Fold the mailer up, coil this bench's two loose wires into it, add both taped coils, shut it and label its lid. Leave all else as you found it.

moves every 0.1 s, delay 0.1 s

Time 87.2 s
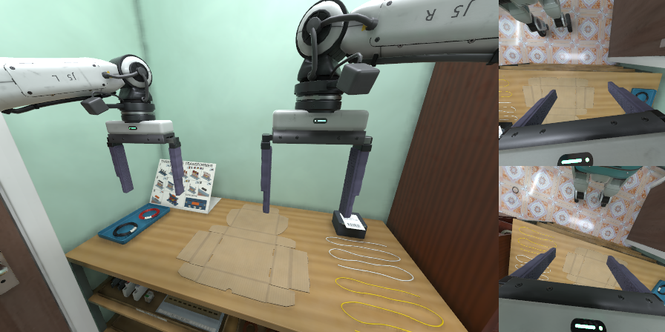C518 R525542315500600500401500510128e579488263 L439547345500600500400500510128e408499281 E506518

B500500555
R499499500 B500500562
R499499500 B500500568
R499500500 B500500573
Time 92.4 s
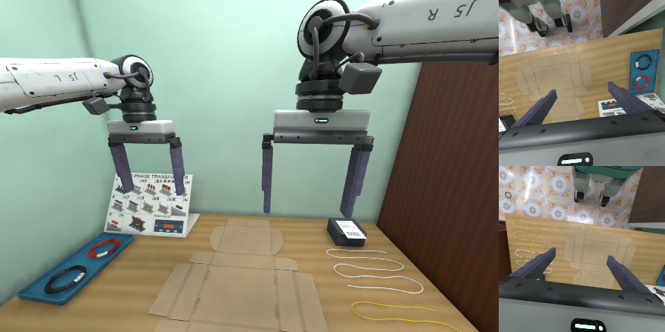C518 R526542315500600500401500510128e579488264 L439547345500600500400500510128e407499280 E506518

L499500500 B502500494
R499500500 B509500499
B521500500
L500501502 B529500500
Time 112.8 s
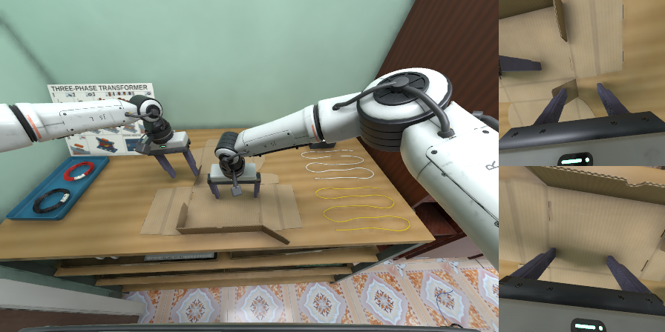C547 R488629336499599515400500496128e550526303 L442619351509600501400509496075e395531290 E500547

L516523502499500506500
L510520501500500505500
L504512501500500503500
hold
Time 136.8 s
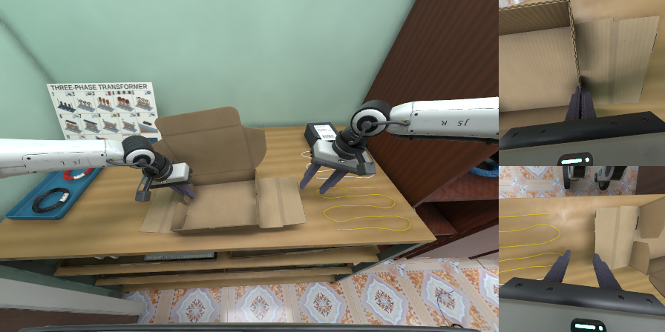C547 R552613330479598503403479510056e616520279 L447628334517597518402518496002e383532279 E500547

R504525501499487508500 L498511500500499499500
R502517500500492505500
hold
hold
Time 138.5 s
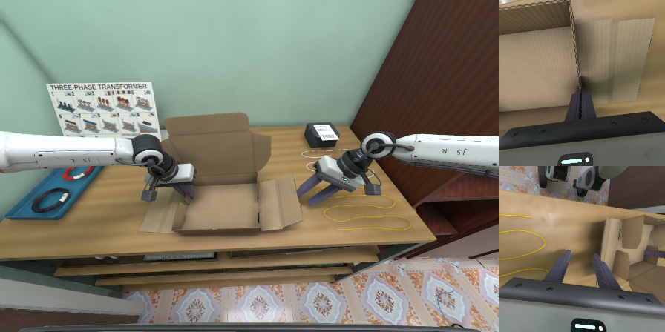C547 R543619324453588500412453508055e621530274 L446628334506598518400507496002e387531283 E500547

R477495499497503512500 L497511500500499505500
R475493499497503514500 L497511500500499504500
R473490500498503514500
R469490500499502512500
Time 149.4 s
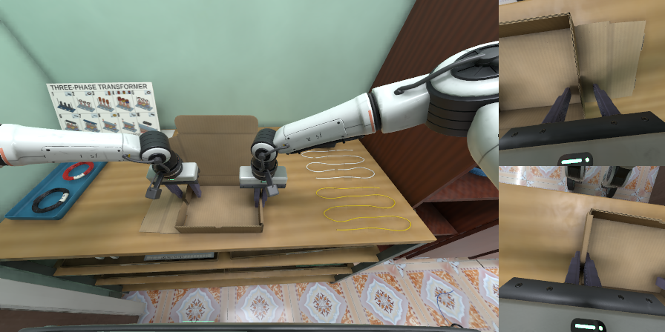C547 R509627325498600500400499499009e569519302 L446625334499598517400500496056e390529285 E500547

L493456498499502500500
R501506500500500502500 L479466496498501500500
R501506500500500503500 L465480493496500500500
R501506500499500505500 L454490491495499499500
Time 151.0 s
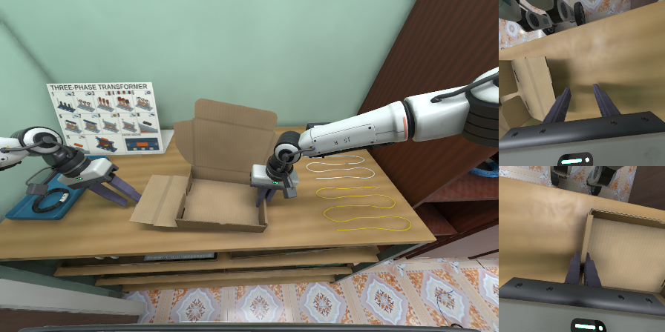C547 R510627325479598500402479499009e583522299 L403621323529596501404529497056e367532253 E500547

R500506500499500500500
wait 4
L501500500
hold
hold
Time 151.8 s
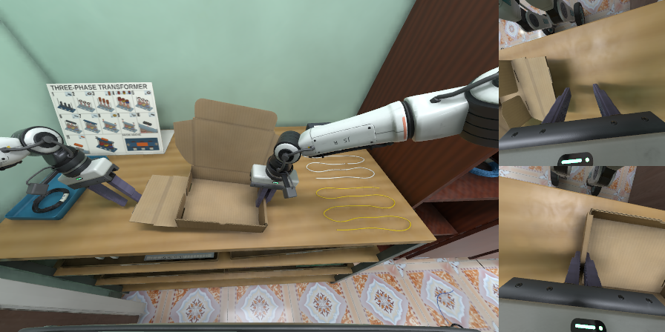C547 R510627325479598500402479499009e582523299 L403620323529596501404529497056e368532254 E500547

hold
L506498502499500499500
L512497503499500498500
L514498502500499496500
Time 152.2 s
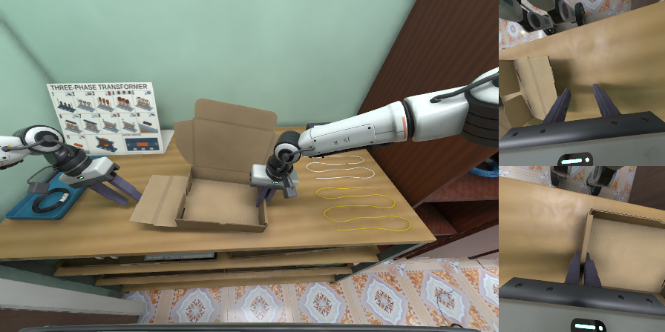C547 R510627325479598500402479499009e583523299 L405620324530595500405530497056e368532254 E500547

L511500501500498495500
R500506500500500497500 L508500500499498494500
R500506500500500495500 L509499500499498493500
R499506500499500494500 L512500500499497492500
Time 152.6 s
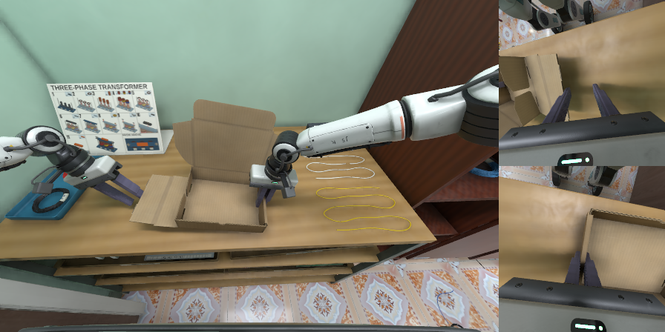C547 R510627325482598500402482499009e582522300 L409619324537593500407537495054e368533254 E500547

R499506500499500494500 L514500499498497491500
R499505500500500494500 L517499500498497491500
R499505500500500494500 L519498500498497491500
R499505500500500495500 L521498499498497490500
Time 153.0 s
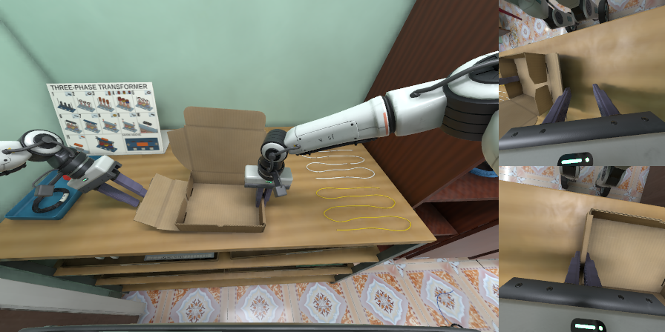C547 R510627325494600500400494499009e573520301 L415618323550586500414550489055e368535254 E500547

R499505499500500495500 L523498499498496488500
L525494499498497487500e500513497
R499505499 L526490500498497486500e500519497
L530489500498498487500e501517499
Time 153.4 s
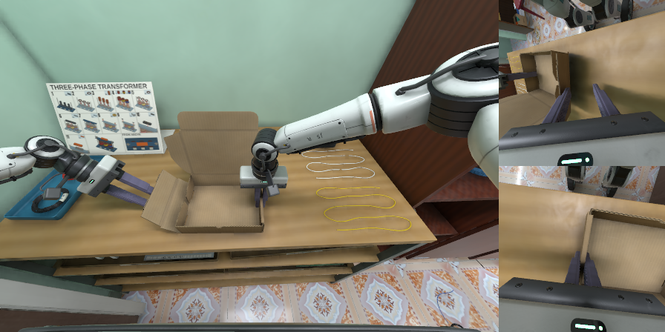C547 R510627325499600500400499499009e570520301 L424616323564577501424563484055e368537253 E500547

L533491500499499490500e502509503
L534494500500500494500
L534498501500500499500
L532502501500500503500
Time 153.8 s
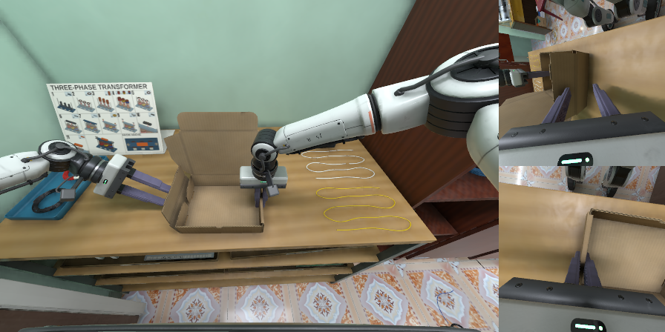C547 R509628325499600500400499499009e569520302 L437613323573568501433572482056e368542254 E500547

L528505503500501506500
L523506506500501509500
L519505509501501511500
L513504507501501508500
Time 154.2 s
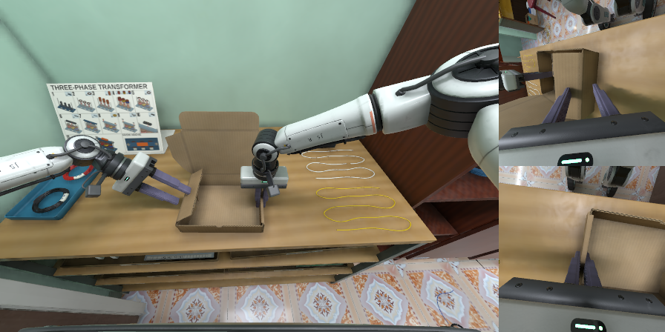C547 R510628325499600500400499500010e570520302 L449614325564577501424563483055e371542261 E500547

hold
hold
hold
hold
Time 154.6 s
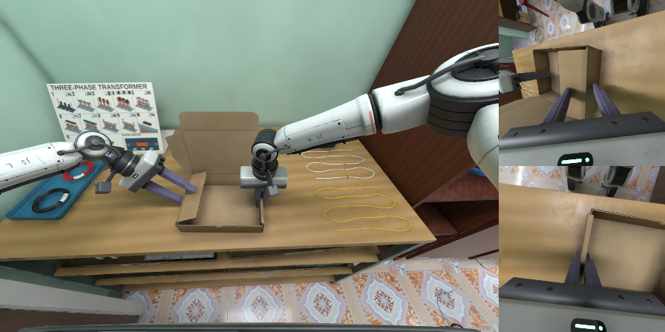C547 R510628325499600500400499500009e569520302 L450614326562579501423561484056e372542263 E500547

L499503500500501502482
L498507498502504513500
L497512496503508524500e511484521
L497515496503509530500
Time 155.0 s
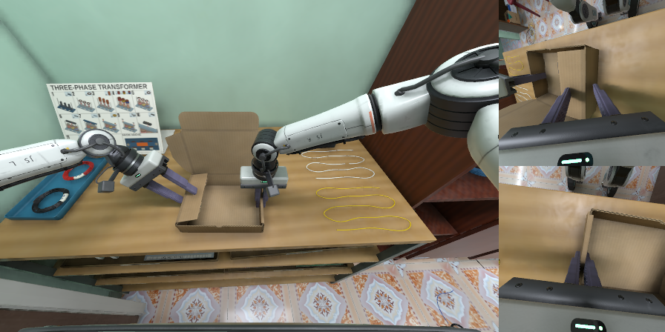C547 R510628325499600500400499500010e570520302 L450615325552585501415552488049e373541264 E500547

L495517498502508532500
L494525497500506532500
L493531497498503529500
L495517500499501518500
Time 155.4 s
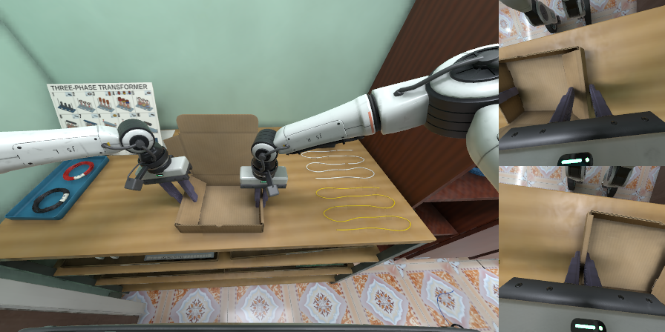C547 R510627325499600500400499499010e569520302 L449621324511599500401511499038e382534278 E500547

hold
hold
L494502501500500507468
L493502501500500513500
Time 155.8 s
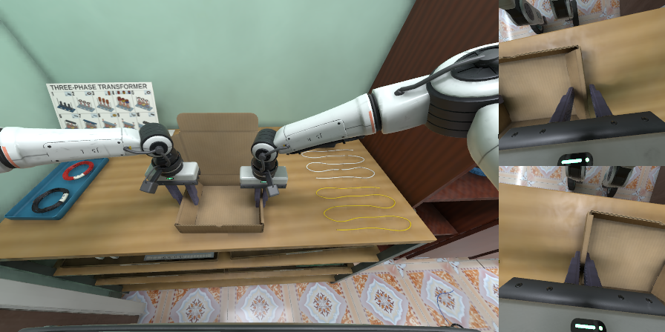C547 R510627325499600500400499499009e569520302 L449623324500600500400500499038e389533284 E500547

L493502501499500515500
L492502501499500514500
L492502501500499510500
hold
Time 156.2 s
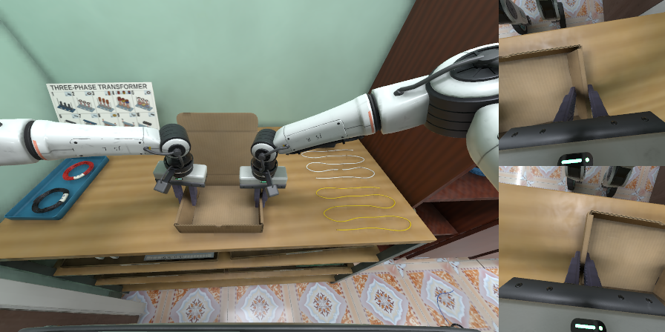C547 R509627325499600500400499499009e569520302 L448623325484599500401484500029e396532290 E500547

L493507500
L492510500
L493513500500500504500
L493516500500500502500
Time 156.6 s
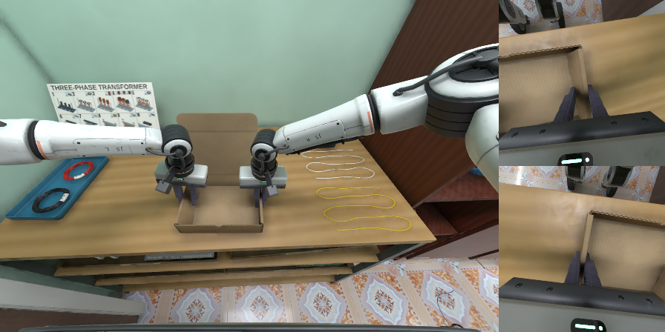C547 R509628325499600500400499499009e569520302 L448624325483599500401483499029e397532291 E500547

L493518500499499498500
L494519500499499494500
L494519500499500491500
L494519500500500490500
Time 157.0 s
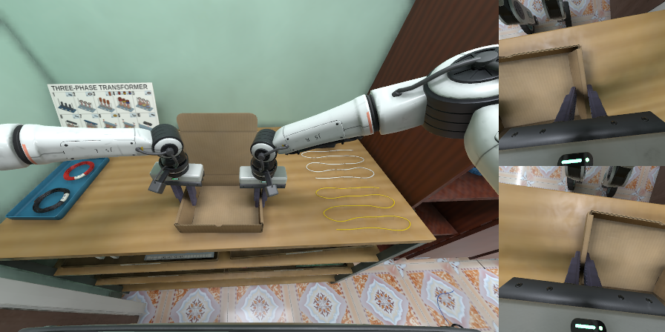C547 R509628325499600500400499499009e569520302 L448624325495600500400495500025e393533288 E500547

L494518500500499495500
hold
hold
L496509501
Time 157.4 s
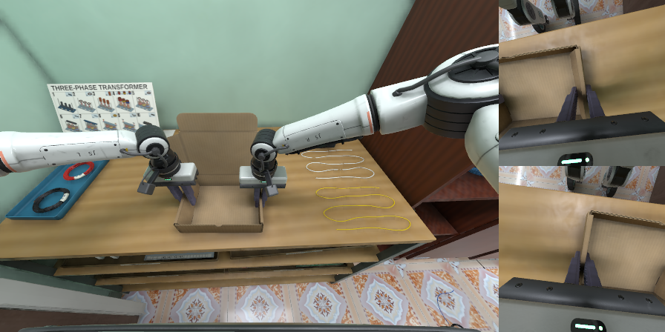C547 R509628325499600501400499499009e569520302 L448624325504600501400504499022e387535283 E500547

L499503501
L499501501499500502500
hold
hold
L498500501499500502518
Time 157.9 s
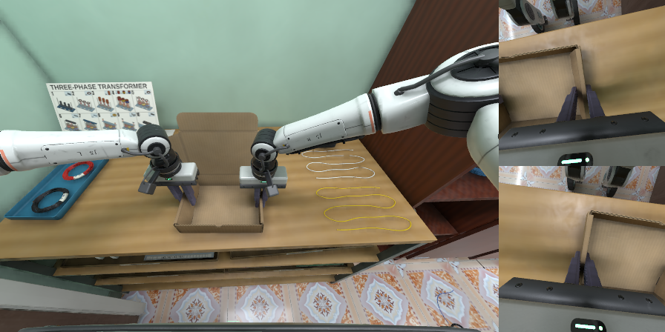C547 R509627325499600501400499499009e569520302 L448624325503600500400503499022e388534283 E500547

L497499500499500503500
hold
L497501500500500503500
L498502501500500509500e513494511
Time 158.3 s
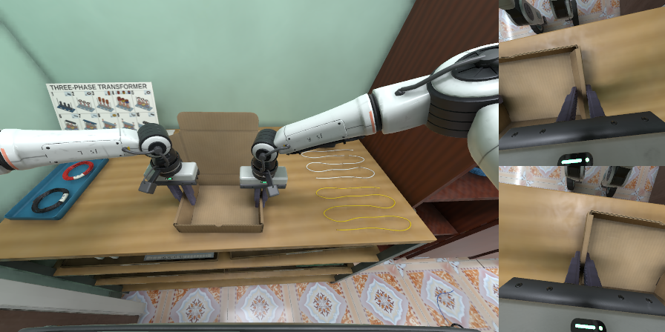C547 R509627325498600501400498499009e569520301 L448624324501600500400501499032e388534283 E500547

L499503501499500515500
L499503501499500517500
L499503500500500515500
L499502500500500509500
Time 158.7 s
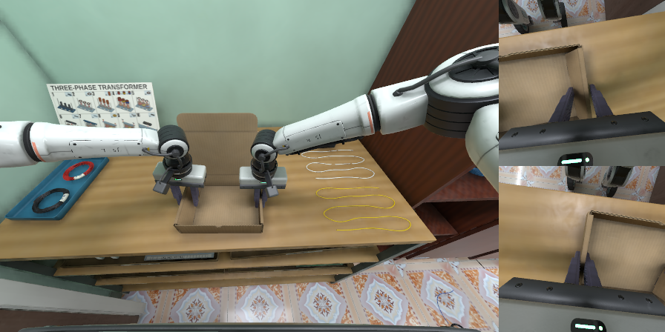C547 R509628325499600501400499499009e569520302 L448625325484599500401484499040e397533290 E500547

hold
hold
L498500500500500500460
L496500500
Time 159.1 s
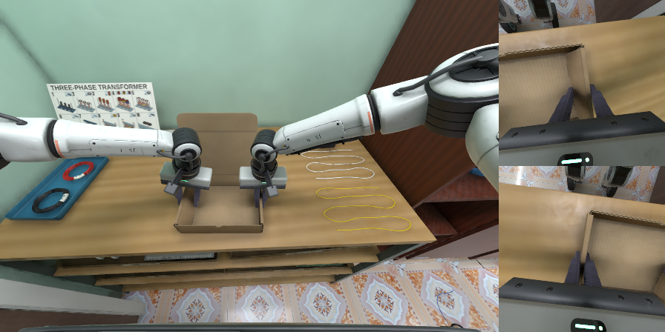C547 R509628325499600501400499499009e569520302 L447625325476597500403476499040e401532293 E500547

L495499500
L495499500
hold
hold
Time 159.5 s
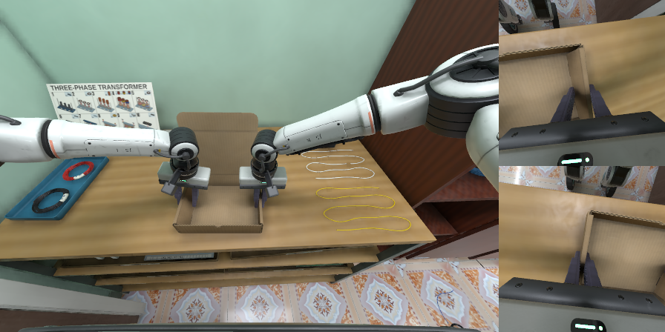C547 R509628325498600501400498499009e569520302 L447624324477597500403477499032e400532292 E500547

hold
hold
L501505501500500502492
L501508501500500500492
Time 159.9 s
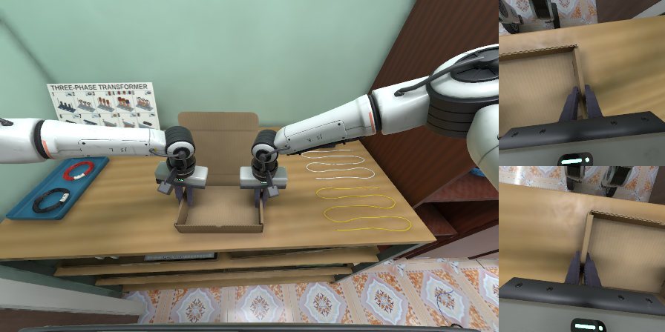C547 R509628325498600501400498499009e569520302 L446624325478598500402478499016e398532291 E500547

L501510500500500499492
L502512500500500497500
L502513500500500495500
L502514500500500492500
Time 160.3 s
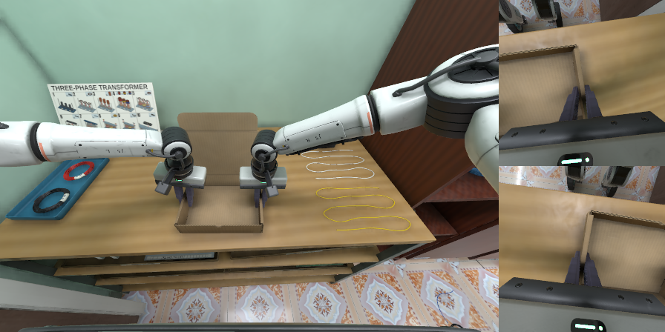C547 R509628325499600501400499499009e569520302 L446625325483599500401483499015e396533290 E500547

L503514500500500489500
L502511500500500488493
L501507500500500493500
hold
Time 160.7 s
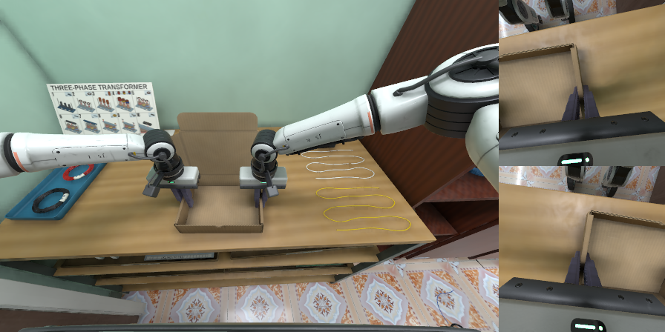C547 R509628325499600501400499499009e569520302 L447628325500600500400500500009e389536284 E500547

hold
L500503500499500500497
hold
hold
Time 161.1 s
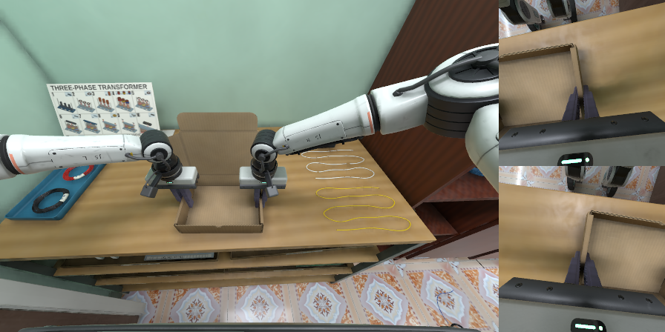C547 R509628325499600501400499499009e569520302 L447628325501600500400501499009e388536284 E500547

R507504505499499501500 L508503503500499499500
R514504510499498501500 L515503506500498499500
R518503513499498501500 L519502508500498499500
R517503511500498501500 L518502508
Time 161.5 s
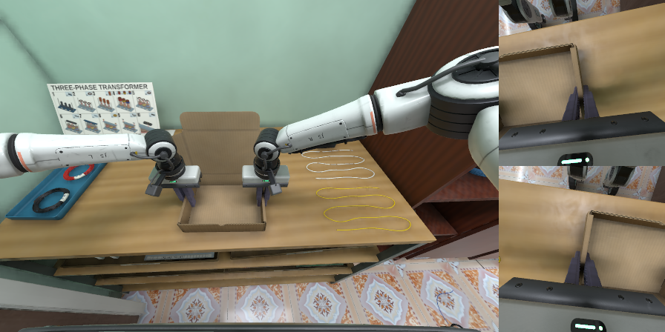C547 R513628328499600500400499497009e572521301 L450628326500600500400500497009e392536287 E500547

R511503507 L511502505500499499500
L505502502
hold
L501502501
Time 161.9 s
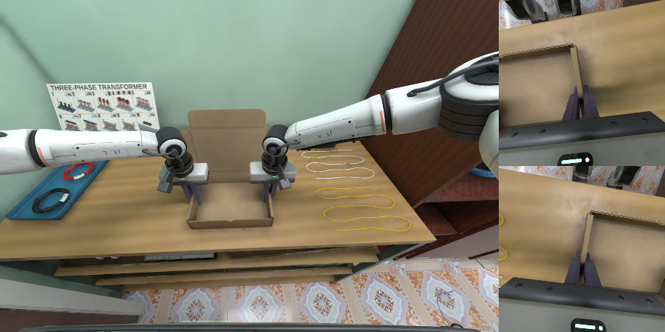C547 R516628330499600500400499496009e574521301 L454628328500600500400500496009e394537288 E500547

R500500501500500500500
hold
R500501500
hold
R500500500500500500535
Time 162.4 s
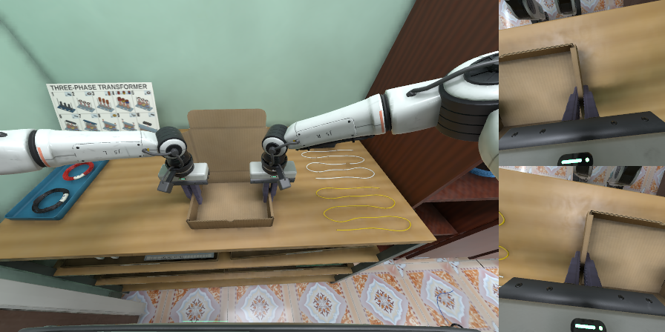C547 R517628330500600500400500496009e574521301 L454628328500600500400500496009e394537288 E500547

hold
hold
hold
hold
hold
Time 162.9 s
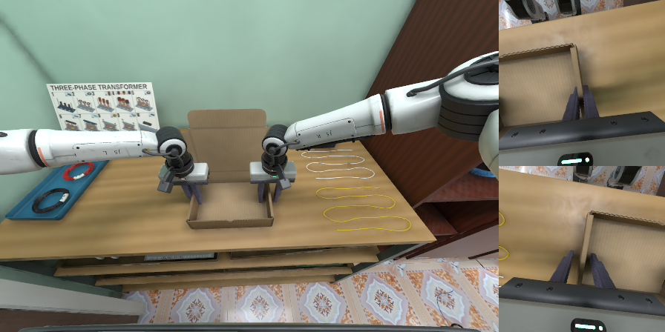C547 R517628330500600500400500496044e574521301 L454628328501600500400501496009e394537288 E500547

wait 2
R507497503500493494540
R513493506501486486540
R509491506504480482540
R501490504506476481532
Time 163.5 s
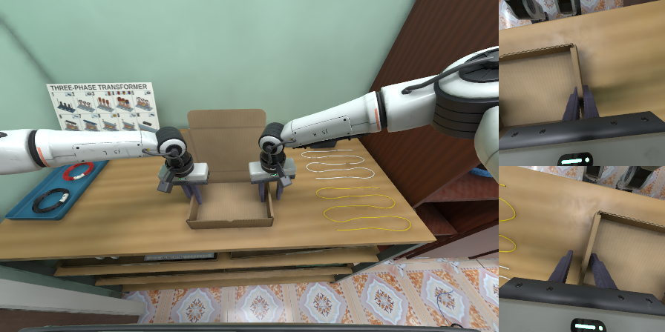C547 R519626331509600501401509486056e570520301 L454628328501600500400501496009e394537288 E500547

R496490503507474482500
R494490503507473484500e470493498
R493490502508472485500e478494497 L501502500500500499500
R492491501509472487500e480492496
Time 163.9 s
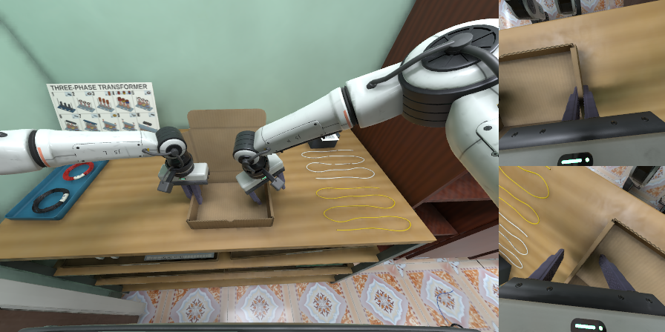C547 R519622332531593519419537453088e556515301 L454628328501600500400501496009e394537288 E500547

R491493499508471491500
R492494498505469495500
R493496497503468498500
R493498497502469499500
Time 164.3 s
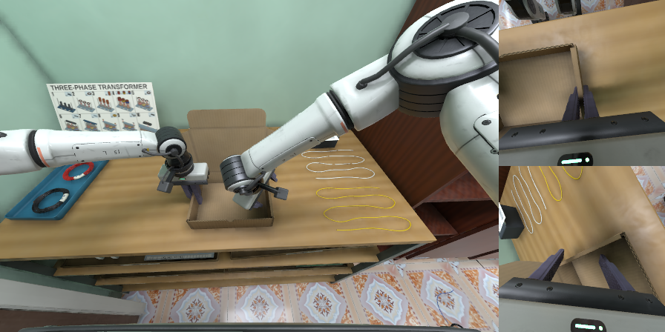C547 R515618332530585544453553429088e551510299 L454628328501600500400501496009e394537288 E500547

R494499496501472500500
R496499496500476500500
R501499498499485500500
R505500499499494500500
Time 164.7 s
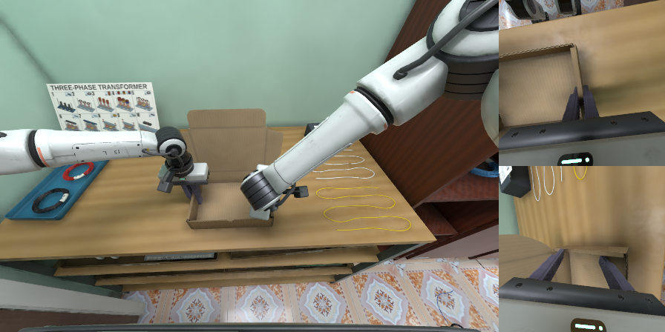C547 R513617330509584554487555418088e557505298 L454628328501600500400501496009e394537288 E500547

R506502500
R507504501500500500500e510508503
R506509501e510514505
R506514500e505517506
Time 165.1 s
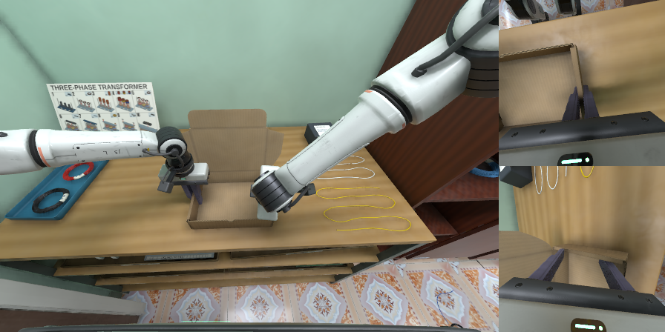C547 R514618330504584554491554417088e562505298 L454628328501600500400501496009e395537289 E500547

R505516500e503519506
R504517500e503520506
R505517500
L498502501
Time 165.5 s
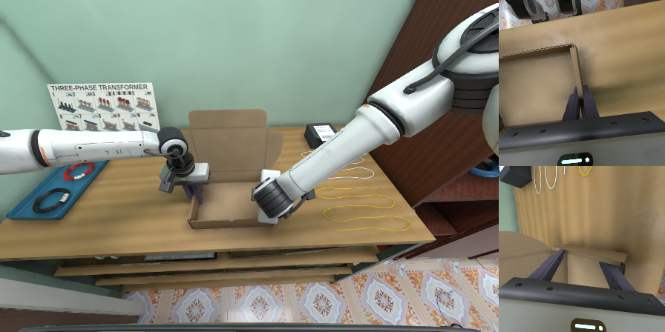C547 R514620331504582557492557418090e564512301 L455628328501600500400501496009e395537289 E500547

R505515500
hold
hold
L500501502500500500500
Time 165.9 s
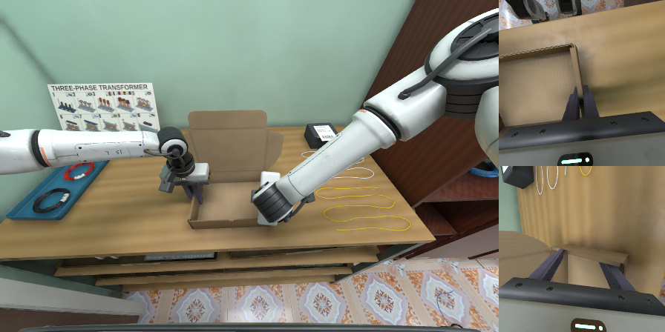C547 R514621331505581559492559420090e563513301 L455628328501600500400501496009e395537289 E500547

hold
hold
hold
L500501502500500500500
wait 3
L500501502500500500531
hold
hold
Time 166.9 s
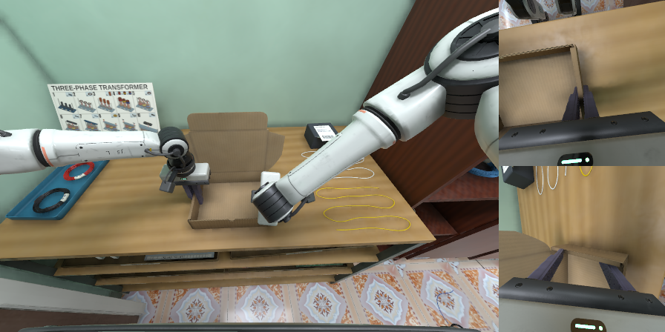C547 R515621331505581559492559420090e563513301 L455628328500600500400500496009e395537290 E500547

hold
hold
L501501501
hold
hold
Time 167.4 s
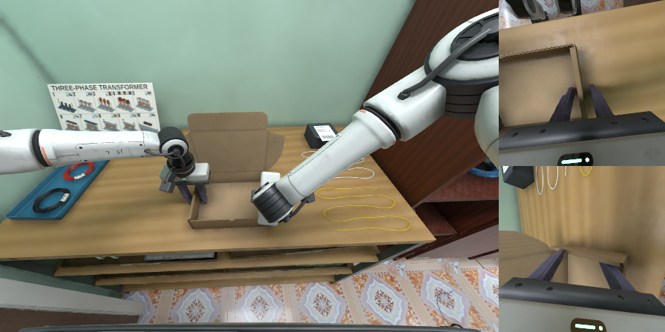C547 R515621331505581559492559420090e563513301 L455628328500600500400500496040e395537290 E500547

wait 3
L501502503499500499500
hold
L501502502500500499500
hold
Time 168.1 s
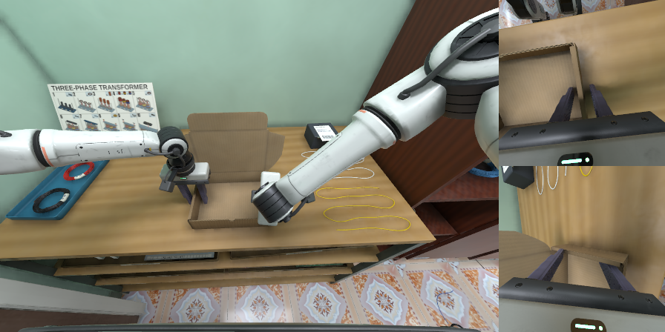C547 R515621331505581559492559420090e563513301 L455628329501600500400501496040e395537289 E500547

L500501501
L499498501
L499489501
L498478501
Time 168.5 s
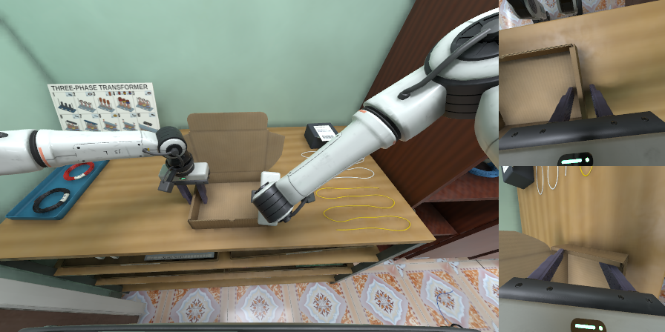C547 R515621331505581559492559420090e563513301 L455627328502600500400502496040e395537289 E500547

L499467502499501501500
L498462501
L495470496499500501500
L490483491
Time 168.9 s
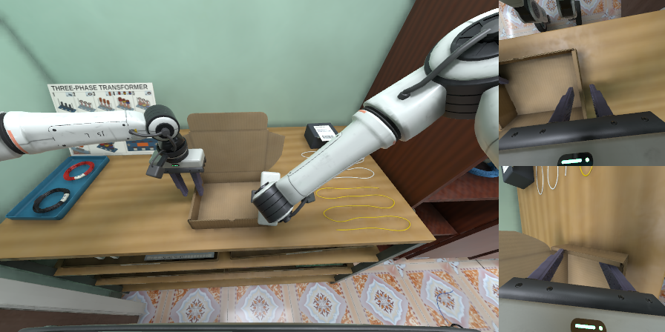C547 R515621331505581559492559420090e563513301 L454613328501600500400501497040e393531288 E500547

L488496490500500501500
L490505491
L494512496
L498515500
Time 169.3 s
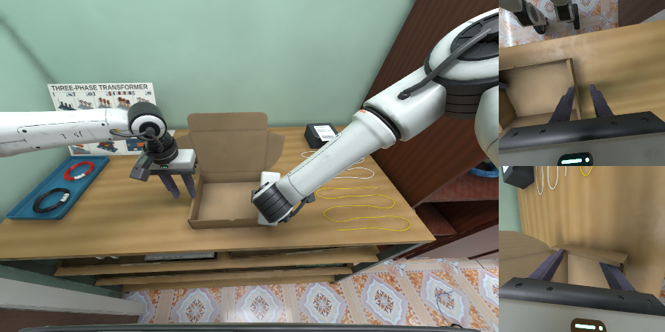C547 R515621331505581559492559420090e563513301 L449611323500600501400500497040e388529283 E500547

L500516502
L501514502
L499514502
L499514501
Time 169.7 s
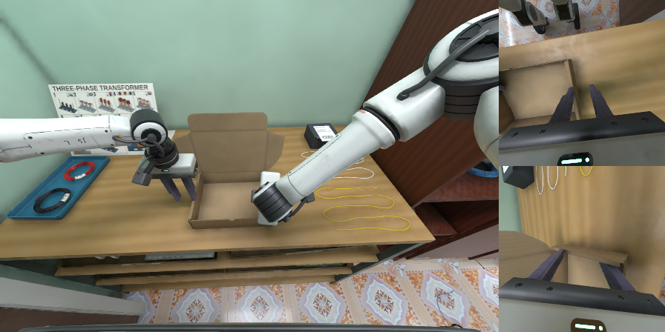C547 R515621332505581559492559420090e563513301 L449614324501600501400501497039e387531284 E500547

hold
hold
R501506500 L499500502
R498497501493503500500 L499487501499498501500e501490500
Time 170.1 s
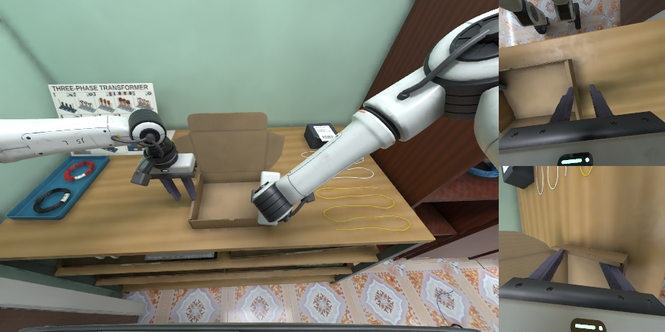C547 R515621331505581559492559419090e563513301 L449614324502600501400502497040e387531283 E500547

R494487503492507501500 L498474500498493497500
R492477505492512501500 L495469496496487492500
R496473506489519503500 L493474494494480488500
R503474507488525504500 L492481494492476485500
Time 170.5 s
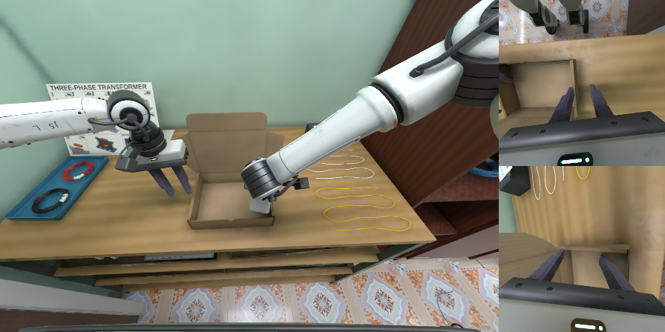C547 R512613332511587549480550416088e563508299 L447603322510599497402509482040e384528279 E500547

R511479504489528506500 L492483494491475484500
R517486499492529507500 L492483494491474484500
R524493497495530508500 L492482495492474484500
R528498496497530508500 L492482495492475483500
